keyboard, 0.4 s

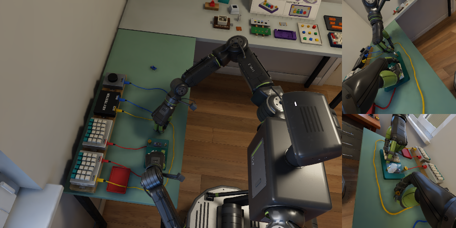R 11 1125 651, -3 100 -6, -67 -6 -74, 7, tips 15 36 124, 24 57 125, 6 59 125, -10 43 56, -22 41 51. L -3 1130 466, 1 99 10, -5 10 -99, 0, tips 33 -78 94, 30 -114 119, 6 -40 64, -10 -38 59, -22 -38 55. Base. Camera 1140, 4 84 55, 100 -4 0

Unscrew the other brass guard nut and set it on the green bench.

R> f1 z6 thumb 0 -13 2 index 1 8 2 middle 0 9 2 L> w1 index 0 2 1
